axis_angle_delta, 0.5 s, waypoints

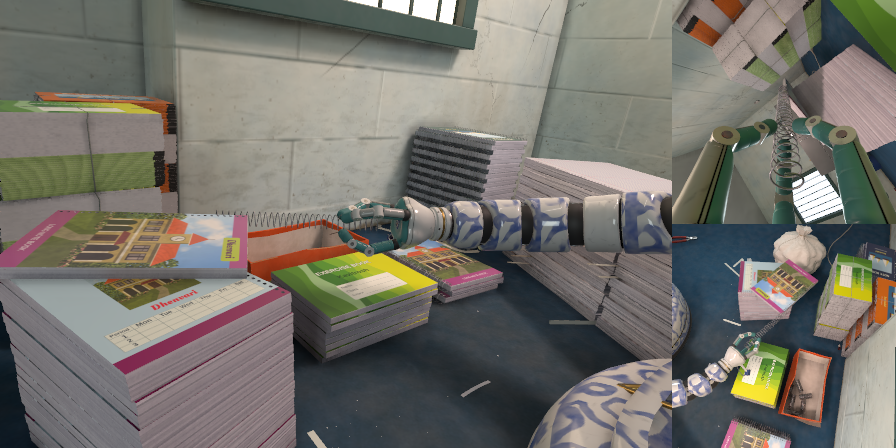R 666 26 244, 46 89 0, -83 43 -35, 20, tips 0 -17 147, 17 10 146, -15 9 146. Camera 140 490 480, 73 -61 -33, -61 -78 9

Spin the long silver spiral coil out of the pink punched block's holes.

position: 0.0 -0.2 0.0; rotation: -0.47 -0.88 0.00 67.4; gripper: 0.6; thumb: 0.0 0.2 -0.1; index: -0.2 -0.1 -0.1; middle: 0.1 0.0 0.0
